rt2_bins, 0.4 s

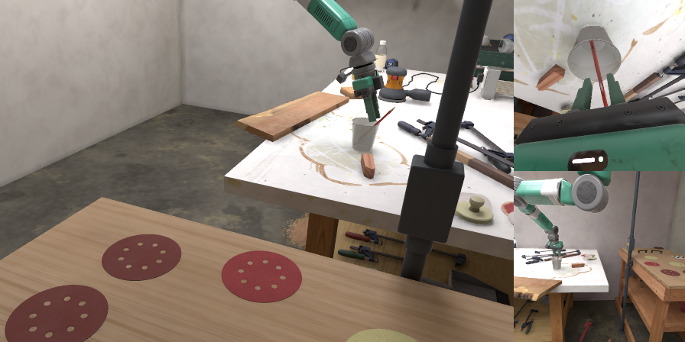R 509 260 949, 37 -6 -93, 16 99 0, 28. Base. Camera 661 -1031 1325, -34 84 -42, 92 39 5

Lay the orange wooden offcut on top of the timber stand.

0 121 119 151 129 134 147 190 128 128 128
